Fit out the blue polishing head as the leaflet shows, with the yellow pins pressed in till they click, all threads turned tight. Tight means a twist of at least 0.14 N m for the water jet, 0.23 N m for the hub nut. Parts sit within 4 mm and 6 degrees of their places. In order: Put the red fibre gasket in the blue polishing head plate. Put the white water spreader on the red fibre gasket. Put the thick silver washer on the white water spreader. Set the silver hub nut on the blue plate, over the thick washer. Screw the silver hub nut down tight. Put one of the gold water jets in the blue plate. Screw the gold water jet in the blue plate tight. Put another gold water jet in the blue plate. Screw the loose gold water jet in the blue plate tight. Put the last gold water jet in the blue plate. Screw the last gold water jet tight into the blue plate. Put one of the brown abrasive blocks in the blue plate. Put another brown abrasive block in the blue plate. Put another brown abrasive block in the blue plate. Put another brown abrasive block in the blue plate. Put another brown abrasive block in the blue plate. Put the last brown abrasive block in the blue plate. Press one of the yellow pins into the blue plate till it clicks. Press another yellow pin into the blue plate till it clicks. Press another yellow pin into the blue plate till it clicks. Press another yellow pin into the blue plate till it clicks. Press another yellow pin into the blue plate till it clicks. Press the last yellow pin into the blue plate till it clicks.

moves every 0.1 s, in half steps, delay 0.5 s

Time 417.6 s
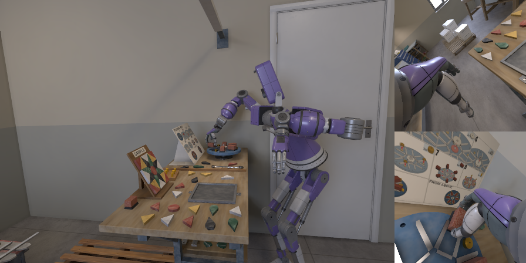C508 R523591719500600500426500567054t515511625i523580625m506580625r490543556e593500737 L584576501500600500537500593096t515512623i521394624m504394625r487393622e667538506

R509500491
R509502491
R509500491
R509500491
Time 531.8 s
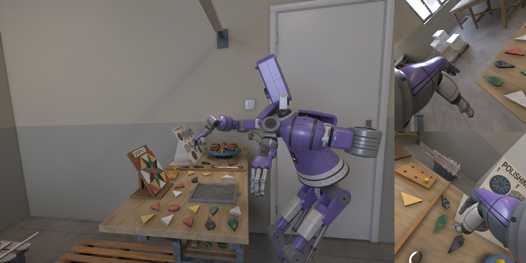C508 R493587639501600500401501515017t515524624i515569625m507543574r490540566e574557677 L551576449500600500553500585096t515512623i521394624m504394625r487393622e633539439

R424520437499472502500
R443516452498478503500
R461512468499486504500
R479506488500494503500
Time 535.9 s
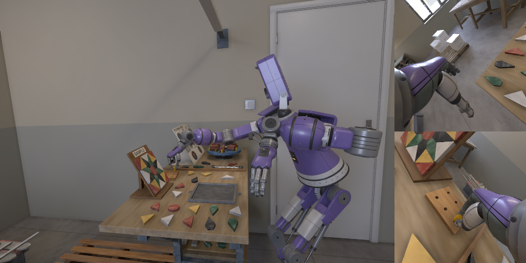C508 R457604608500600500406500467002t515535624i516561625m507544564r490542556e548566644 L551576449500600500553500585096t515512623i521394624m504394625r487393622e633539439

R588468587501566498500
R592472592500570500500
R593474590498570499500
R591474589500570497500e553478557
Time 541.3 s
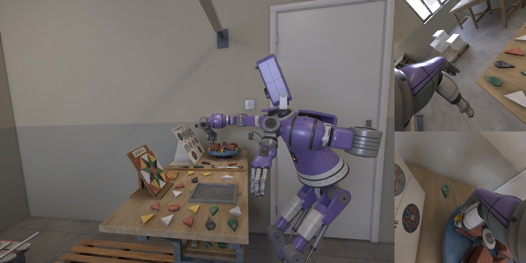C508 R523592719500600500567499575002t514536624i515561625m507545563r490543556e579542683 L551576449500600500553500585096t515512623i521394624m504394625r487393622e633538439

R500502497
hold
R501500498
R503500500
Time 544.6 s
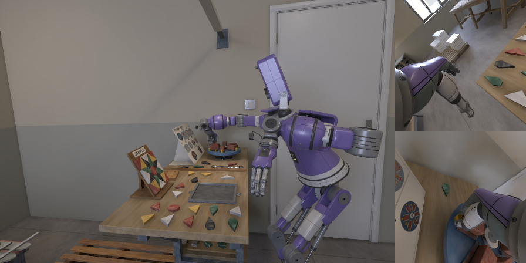C508 R524595719499600501567500574002t515536624i516560625m507545563r490543556e580543683 L551576448500600500553500585096t515512623i521394624m504394625r487393622e633538439

R500496500t500499500i500499500
R499496502i500500499
Rt500498500i500501500
R500498500t500499500i500501500
R500494500t500498500i500502500
R500472500t500493500i500506500m500499504r500499504
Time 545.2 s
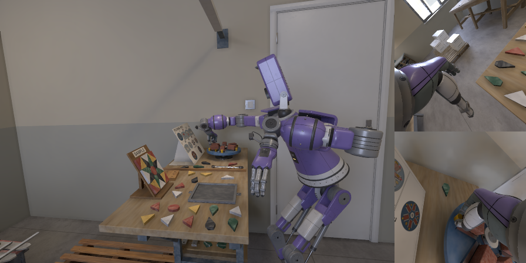C508 R524595719500600500566500575003t515535624i515562625m507545563r490543556e580543683 L551576449500600500553500585096t515512623i521394624m504394625r487393622e633539439

R500450497t500493500m500499506r500498506
R499444487500496500500i500503500m499500507r500498507
R496450475500492500500t500497500m499500506r500499505e502480504
R491454467500488500500i500499500m500500505r500500504e504466501 Le498500499
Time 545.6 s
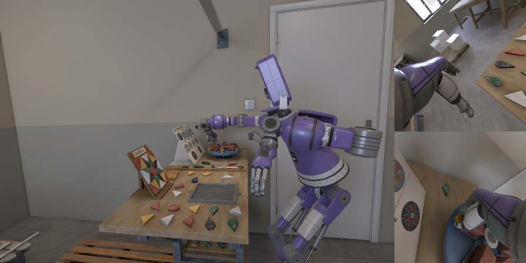C508 R523594719500600500566500575006t515533624i515564625m507545563r490543556e580543683 L551576449500600500553500585096t515512623i521394624m504394625r487393622e633539439

R484462442500482500500e504456501 Le498500499
R480470410500474500500m500500502e506456499 Le498500499
R478474389498466499500e499458494
R477476383498464499500e490462490
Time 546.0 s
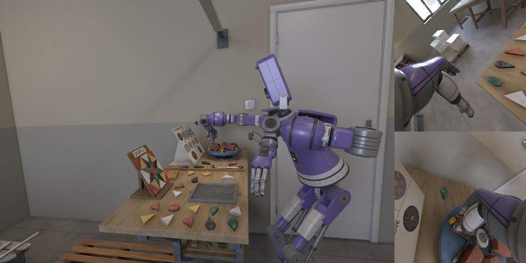C508 R523584716500600500564500577015t515526624i515569625m506544570r490540563e581540684 L551576449500600500553500585096t515512623i521394624m504394625r487393622e633538439

R474474381498462499500e483462486
R474474381498464499500e471466479
R474474381498464499500e466470476
R473474383500464500500e462470471
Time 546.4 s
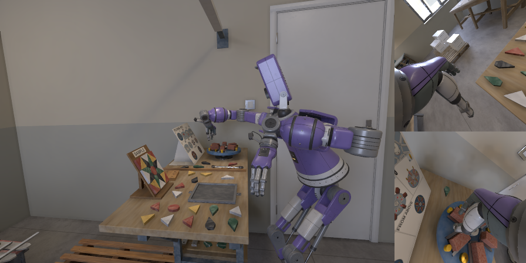C508 R519577700499600500550500587015t515525624i515568625m506543574r490541565e582531683 L551576449500600500553500585096t515512623i521394624m504394625r487393622e633538439

R474472391500466500500e461468468
R478468403498470499500e466470469
R484472425498476499500e474476474
R488478448498484499500e482482480
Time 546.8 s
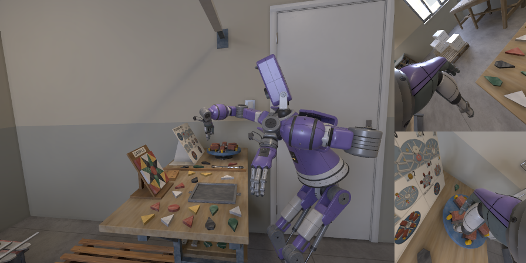C508 R514571675500600500525500597015t515525624i515568625m506543574r490541565e577524680 L551576449500600500553500585096t515512623i521394624m504394625r487393622e633538439

R494486471497492500500e491488489
hold
hold
R500502503500500500500
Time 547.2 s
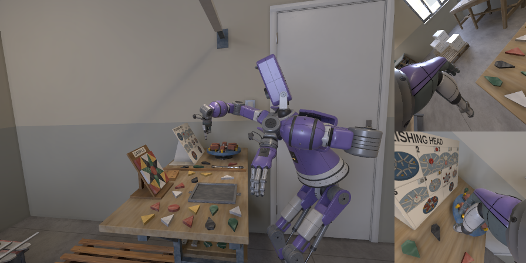C508 R510565654500600501503499600015t515525624i515568625m506543574r490541565e569518673 L551576449500600500553500585096t515512623i521394624m504394625r487393622e633539439

hold
hold
hold
hold
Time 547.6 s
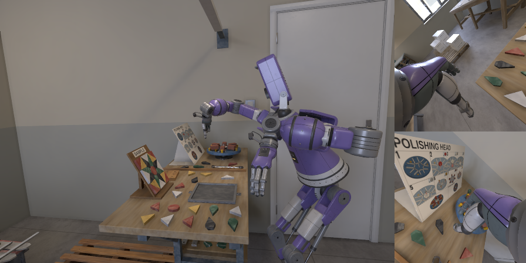C508 R509563651500600500500500600015t515525624i515568625m506543574r490541565e568516671 L551576449500600500553500585096t515512623i521394624m504394625r487393622e633538439

hold
hold
hold
hold
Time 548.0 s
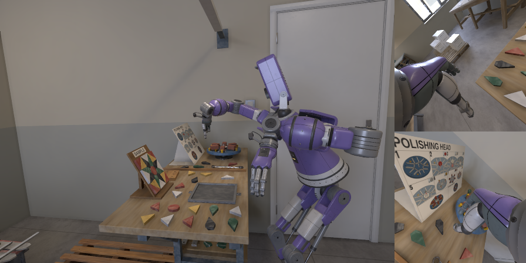C508 R509563651500600500500500600015t515525624i515568625m506543574r490541565e568516672 L551576449500600500553500585096t515512623i521394624m504394625r487393622e633539439

hold
hold
hold
hold
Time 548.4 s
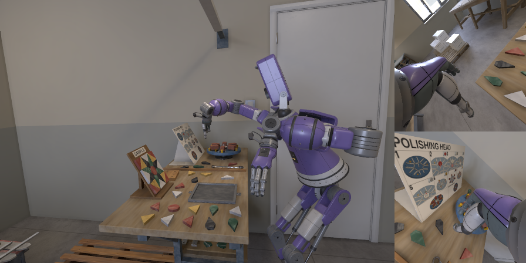C508 R509563651500600500500500600015t515525624i515568625m506543574r490541565e568516672 L551576449500600500553500585096t515512623i521394624m504394625r487393622e633539439

done
